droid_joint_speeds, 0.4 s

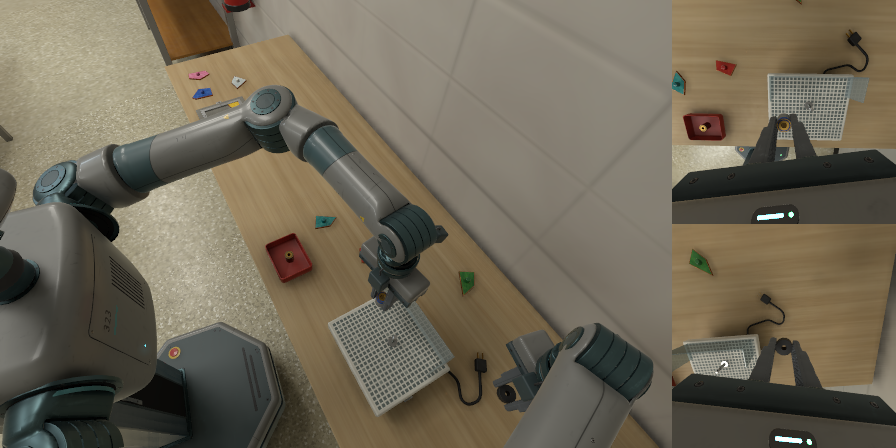R joints 106 39 -101 65 102 -94 -150, 734 -375 227, 0 0 -100, -9 -100 0, 29. L joints 106 -2 -95 74 -73 89 -87, 600 -129 218, -1 1 -100, 30 -95 -1, 24. Torso joints 670. Base. Camera 407 -345 902, 20 52 -83, 94 -35 1

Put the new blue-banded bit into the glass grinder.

[0.00, -0.01, 0.00, 0.00, 0.00, 0.00, 0.01, 1.00, -0.15, -0.29, -0.06, -0.39, -0.09, -0.06, -0.10, 1.00, 0.000, 0.000, 0.000, 0.000]
